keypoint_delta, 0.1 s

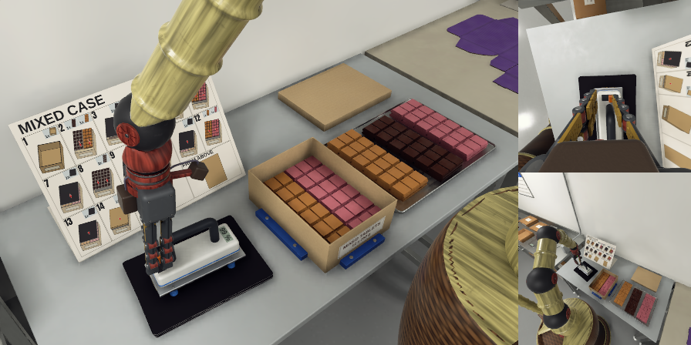R -190 656 485, -11 99 -7, -50 0 86, 31. Base. Camera 778, -1 69 72, 100 1 0

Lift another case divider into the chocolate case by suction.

R502510495498499498498499498 B500500500
